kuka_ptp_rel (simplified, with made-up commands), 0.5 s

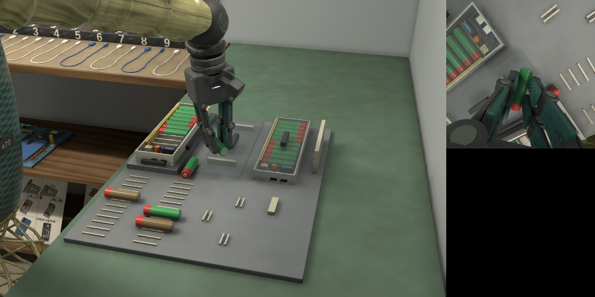R joints 128 24 65 112 -64 -67 -50, 636 55 85, 10 7 -99, -79 -60 -12, 18. Torso joints 458. Camera 879 -876 541, -22 87 -44, 97 25 1

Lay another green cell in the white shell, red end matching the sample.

PTP_REL {A1 -5.04, A2 2.06, A3 8.71, A4 6.77, A5 -1.72, A6 3.44, A7 -29.28}
GRIP(11.8)
SET_torso({t1 -1.1})
